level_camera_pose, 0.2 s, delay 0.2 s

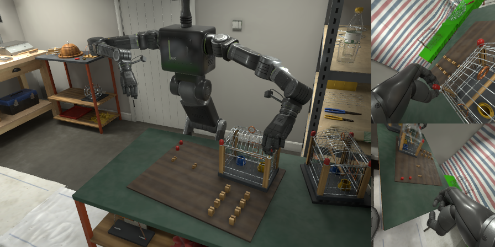R -281 533 1296, 0 100 0, 35 0 -94, 4, tips 17 33 106, 18 61 108, 6 43 74, -10 40 66, -22 39 59. L 279 562 828, -2 100 -3, 73 3 68, 9, tips 15 -33 125, 24 -58 126, 7 -55 125, -10 -43 56, -22 -42 51. Base. Camera 757, -2 47 88, 100 4 0
R430633574500600500535500406004t500500500i500500500m500500500r500500500l500500500 L570641457498600497573503568009t500500500i500500500m500500500r500500500l500500500 B500500500

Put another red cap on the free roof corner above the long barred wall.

Ri500499500 L570642457498600498574503567000t502488497i498510496m500503499r500501500l501500500
